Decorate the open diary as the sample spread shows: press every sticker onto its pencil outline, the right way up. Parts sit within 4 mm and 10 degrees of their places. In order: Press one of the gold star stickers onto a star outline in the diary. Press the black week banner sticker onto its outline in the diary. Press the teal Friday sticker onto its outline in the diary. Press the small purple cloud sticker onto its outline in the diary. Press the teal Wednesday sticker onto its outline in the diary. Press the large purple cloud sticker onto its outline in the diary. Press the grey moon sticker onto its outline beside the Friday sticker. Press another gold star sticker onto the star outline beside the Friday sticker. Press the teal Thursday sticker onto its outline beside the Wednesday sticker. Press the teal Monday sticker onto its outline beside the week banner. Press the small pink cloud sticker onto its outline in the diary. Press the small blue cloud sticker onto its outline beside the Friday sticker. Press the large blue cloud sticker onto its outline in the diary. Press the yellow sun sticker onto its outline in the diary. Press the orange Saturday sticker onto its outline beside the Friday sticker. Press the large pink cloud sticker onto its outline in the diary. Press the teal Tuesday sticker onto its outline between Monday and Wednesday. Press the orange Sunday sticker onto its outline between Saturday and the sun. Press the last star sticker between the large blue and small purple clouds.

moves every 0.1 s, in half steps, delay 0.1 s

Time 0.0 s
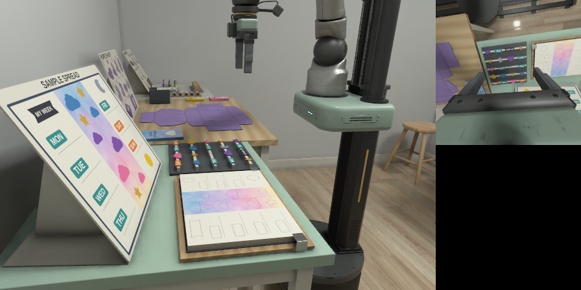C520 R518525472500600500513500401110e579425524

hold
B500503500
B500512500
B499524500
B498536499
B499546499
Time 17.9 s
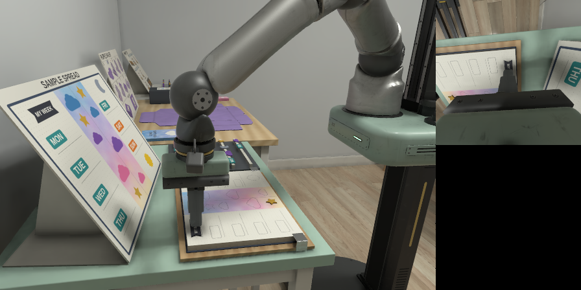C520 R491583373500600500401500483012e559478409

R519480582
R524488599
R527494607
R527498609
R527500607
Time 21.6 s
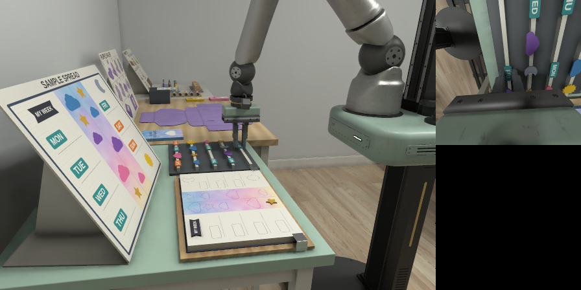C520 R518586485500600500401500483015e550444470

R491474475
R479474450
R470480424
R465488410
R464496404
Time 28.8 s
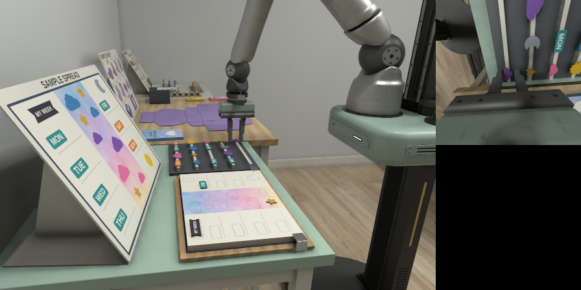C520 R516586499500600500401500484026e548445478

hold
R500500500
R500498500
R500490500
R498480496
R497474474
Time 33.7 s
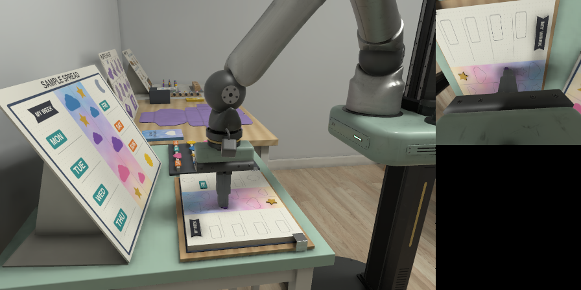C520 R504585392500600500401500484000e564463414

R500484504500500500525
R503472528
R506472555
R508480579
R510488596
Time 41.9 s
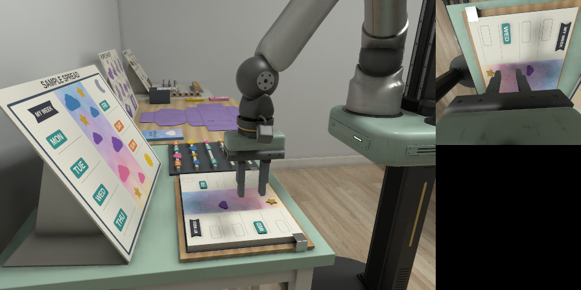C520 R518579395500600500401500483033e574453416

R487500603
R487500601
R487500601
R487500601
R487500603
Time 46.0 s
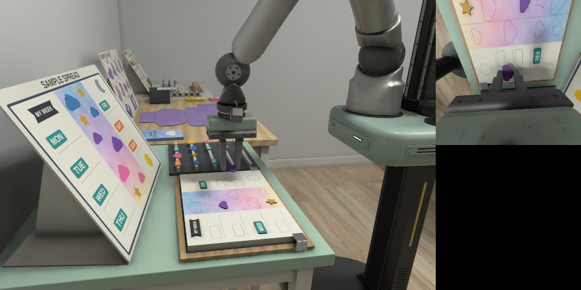C520 R508579422500600500401500484023e564449429

R502522428
R499524454
R501520474
R501512490
hold
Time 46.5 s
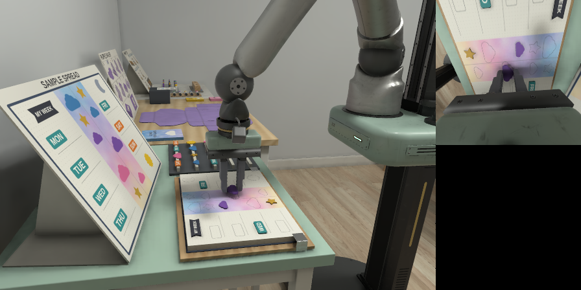C520 R509584405500600500401500484023e565456420

hold
hold
R500504502
R500510502500500500510
R500508500500500500503
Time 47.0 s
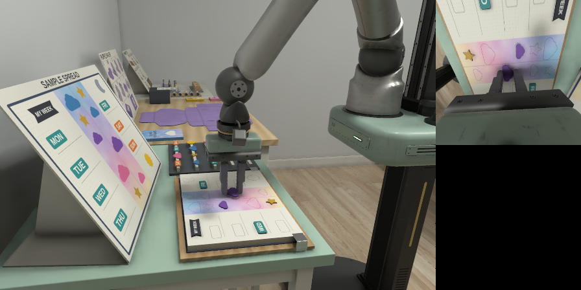C520 R509585405500600500401500484023e565457419

R498502500500500500506
hold
R500498500
R500492498
R500488500
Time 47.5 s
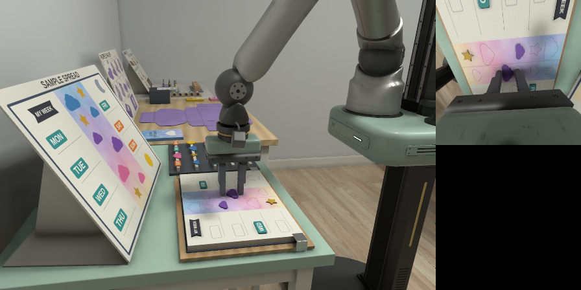C520 R509585405500600500401500484029e565457419

R500492500
hold
hold
R500500500500500500471
hold
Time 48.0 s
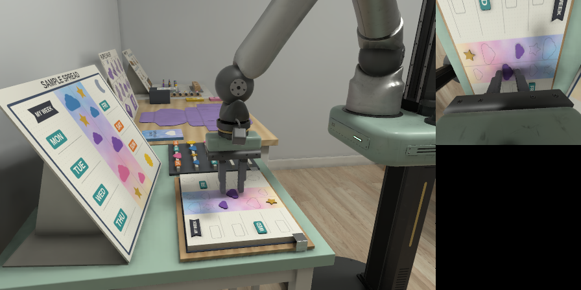C520 R509584405500600500401500484011e565456420

hold
hold
R500502500
R500510500
R500516500
R500512502
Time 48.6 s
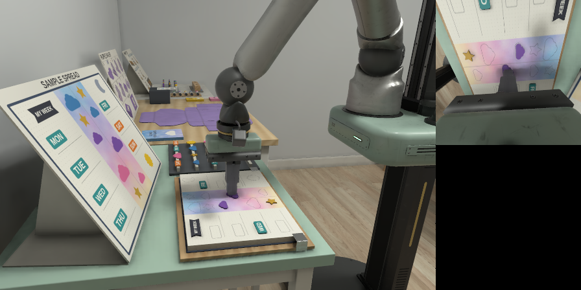C520 R509585405500600500401500484000e565457419

hold
hold
R500496500
R499484506502500500537
R499472530
R498472558
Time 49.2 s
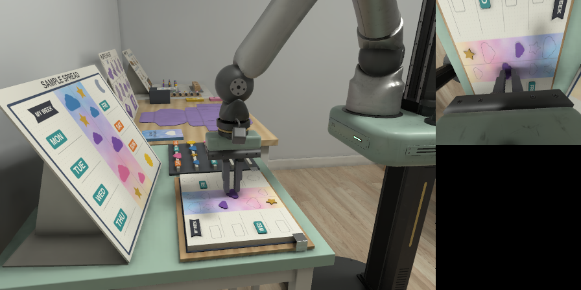C520 R509583406500600501401500483027e565456420

R497480584
R497488600
R499494608
R497498608
R497500608
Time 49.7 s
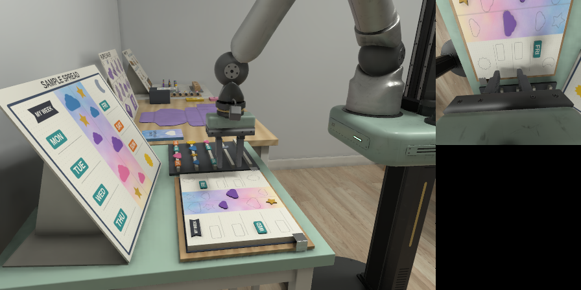C520 R508579432500600500401500484037e562448433

R497500608
R497500608
R497500608
R497500608
R497500606
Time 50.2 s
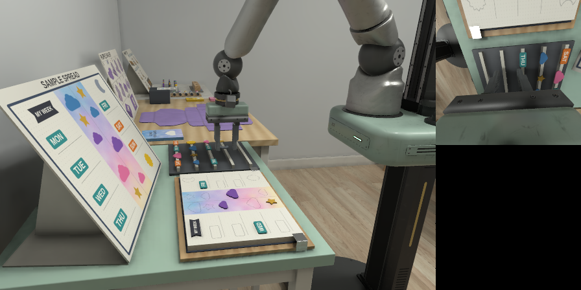C520 R506579462500600500401500484037e556444449

R496506594
R498514574
R499518548
R499518526
hold
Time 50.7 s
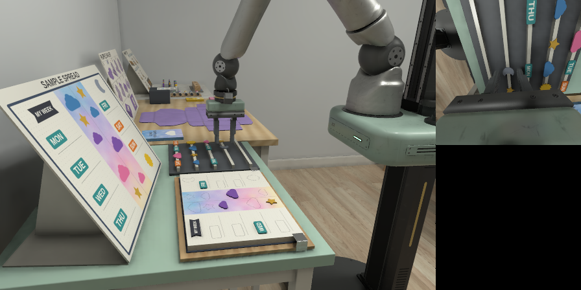C520 R506582482500600500401500484037e550445463

R500504502
R500500500
hold
R500500500
R500510500
R500518500
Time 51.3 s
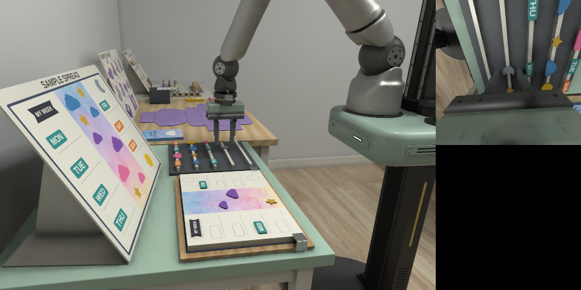C520 R506583483500600500401500484037e549446464

R500514500
R500508498
hold
hold
R500500500500500500486
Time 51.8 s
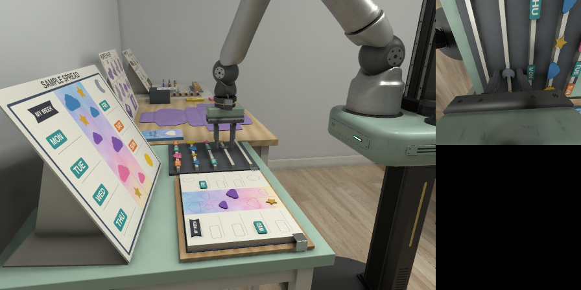C520 R506586483500600501401500484037e547448464

hold
hold
hold
R500498500
R500490500
R498480496
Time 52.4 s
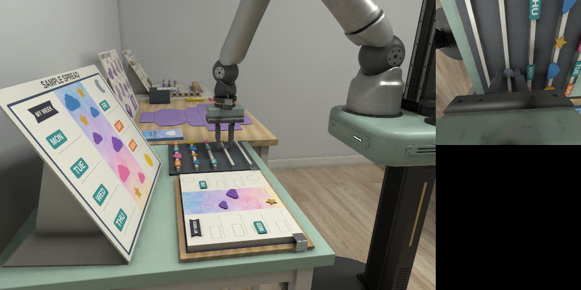C520 R506585483500600501401500484027e547448464

R491474475
R479474448
R470480422
R464488408
R462494403
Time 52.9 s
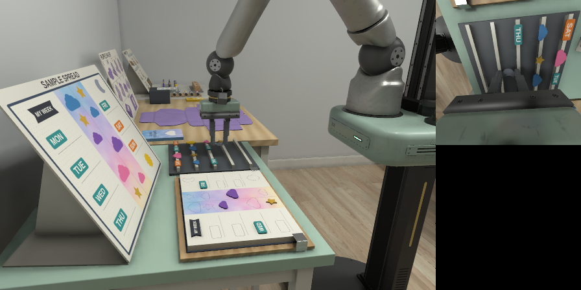C520 R501579469500600501401500484027e551446456

R462498401
R462502401
R460502401
R460500401
R464502404
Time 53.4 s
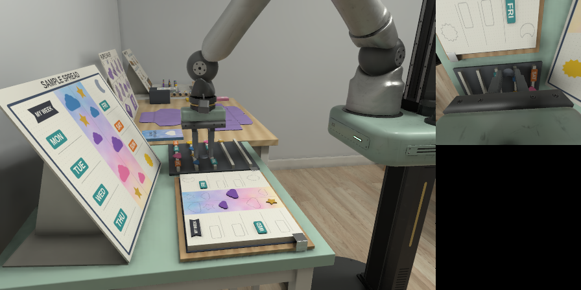C520 R490579442500600501401500484027e551453440

R469512416
R473522433
R483524456
R490520477
R497512492
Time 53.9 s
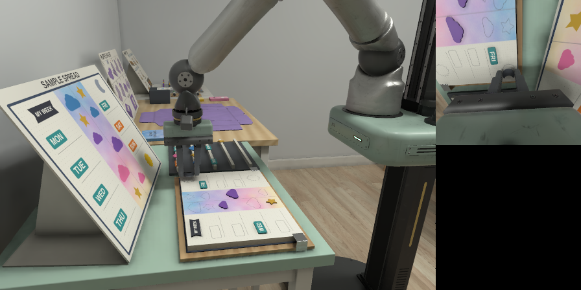C520 R483583423500600501401500484027e550463430

hold
hold
hold
R500504500
R500508500498500500510
R500508500498500500503
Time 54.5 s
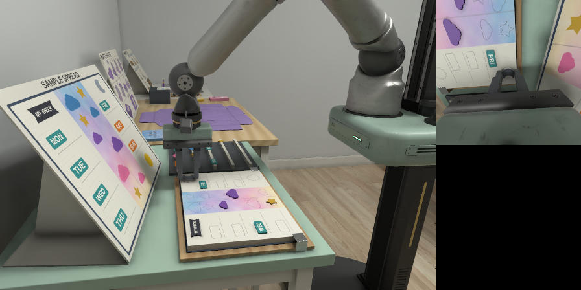C520 R483585423500600501401500484027e549464429

hold
R500500500
R500500500500500500503
hold
R500498500
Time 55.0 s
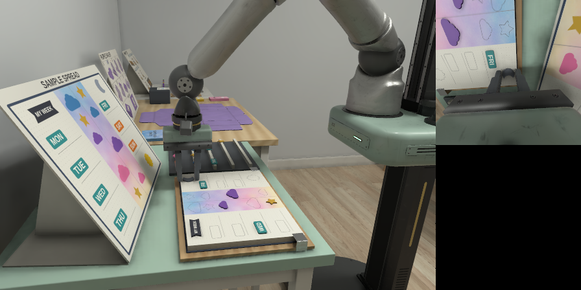C520 R483586423500600500401500484033e548465430

R500492500
R500488500
R500492500
hold
hold
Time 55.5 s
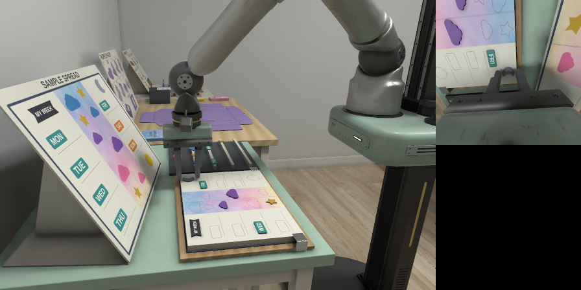C520 R483584423500600500401500484033e549464430

R500500500500500500467
hold
hold
hold
R500504500
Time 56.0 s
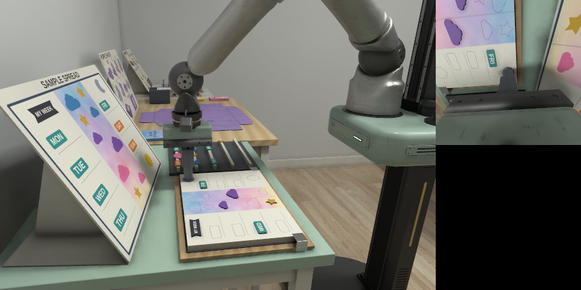C520 R483584423500600500401500484000e549464430

R500514500
R500516500
hold
hold
R500496500
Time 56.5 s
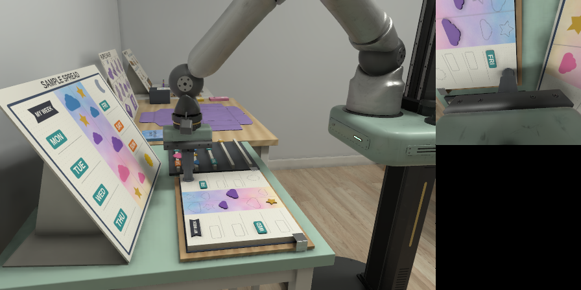C520 R483585423500600500401500484000e548464430

R502482504500500500531
R507472527
R514472556
R521480583e507464533
R528488597e504466541
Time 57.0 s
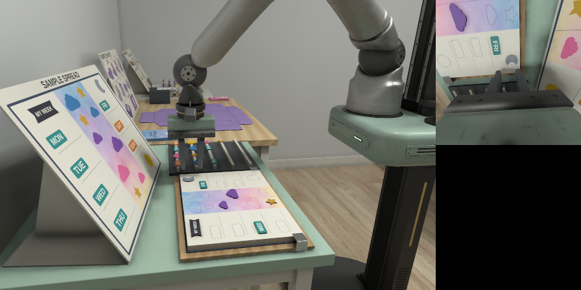C520 R485580431500600500401500484031e550459433

R529494602e499468550
R529498606e494472554
R529500604e494476556
R529500604e494480558
R529500604e494482558
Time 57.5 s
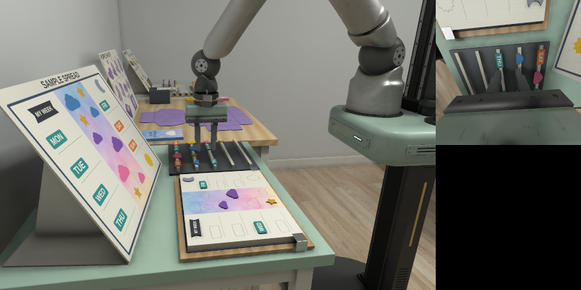C520 R493579460500600499401500483031e550451447

R529500602e494484560
R527500603e495488562
R527500601e496492560
R525506589e492496553
R521514571e489502545
